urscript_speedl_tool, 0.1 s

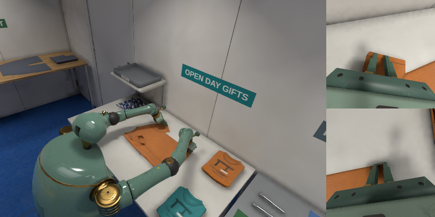R 239 980 925, 25 94 23, 68 0 -73, 15. L 75 973 1206, 60 78 14, 24 -1 -97, 20. Base. Camera 997, 3 56 83, 100 -5 0

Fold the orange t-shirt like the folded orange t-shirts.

speedl(in_tool([0.000, -0.010, 0.000, 0.00, 0.00, 0.00]), a=5) # right
rq_move(233) # right
speedl(in_tool([0.000, 0.000, 0.000, 0.00, 0.00, 0.00]), a=5) # left
rq_move(208) # left
set_base([0.000, 0.000, 0.00])
